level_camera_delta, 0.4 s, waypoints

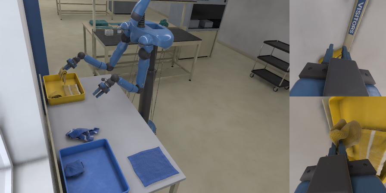R -712 1019 1966, -71 61 -36, 54 79 27, 11. L -317 1027 1559, -69 64 -34, -57 -77 -29, 30. Base. Camera 2045, 6 54 84, 99 -11 0

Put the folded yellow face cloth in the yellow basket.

R353544445507500487496 L500500500 B500500500
